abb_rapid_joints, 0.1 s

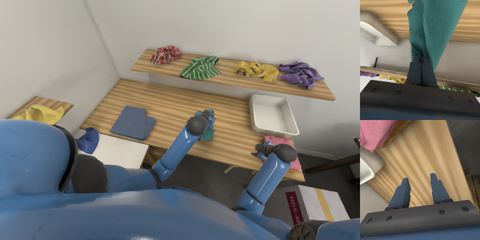R joints 25 -1 122 10 -99 -91, 462 -352 925, 41 0 -91, -86 34 -38, 43. L joints -35 9 125 -13 -84 12, 533 -37 1068, 75 -25 -61, 31 95 0, 7. Torso joints 696. Base. Camera 100 17 1611, 56 14 -82, 24 -97 0
T_ROB_R: MoveAbsJ [25.0,-1.0,122.2,10.0,-99.1,-91.3], vmax, fine, tool0;
T_ROB_R: g_MoveTo 43.3;
T_ROB_L: MoveAbsJ [-34.8,9.4,125.4,-13.2,-83.8,11.9], vmax, fine, tool0;
T_ROB_L: g_MoveTo 6.7;
Set_torso [695.5];
Set_base [0.0,0.0,0.0];

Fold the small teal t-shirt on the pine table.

T_ROB_L: MoveAbsJ [-33.6,9.4,120.9,-12.3,-79.9,12.0], vmax, fine, tool0;
T_ROB_L: g_MoveTo 5.7;
Set_base [0.1,0.0,0.0];
